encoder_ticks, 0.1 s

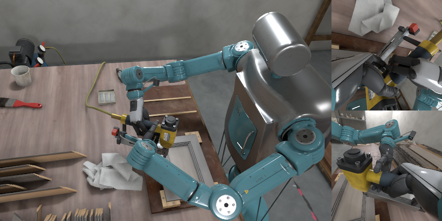R joints 69 19 -42 80 88 -86 0, 510 -27 975, -47 27 -84, 53 85 -2, 0, tips 14 45 122, 22 51 123, 5 51 122. L joints 71 19 -49 74 105 -92 108, 490 -12 996, -49 -87 0, -2 2 100, 63, tips 15 -8 124, 21 -86 125, 4 -86 125. Torso joints 260. Base. Camera 645 662 1784, -19 -69 -70, -98 19 8
2835,2266,1568,2955,3055,1073,2047,0,14,45,122,22,51,123,5,51,122,2850,2264,1486,2886,3248,998,3279,63,15,-8,124,21,-86,125,4,-86,125,260,0,0,2048

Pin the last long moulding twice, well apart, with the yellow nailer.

2825,2321,1599,2955,3094,1035,2005,0,19,67,112,19,35,115,5,49,120,2863,2198,1464,2852,3221,1033,3297,63,15,-8,124,21,-86,125,4,-86,125,260,0,0,2048
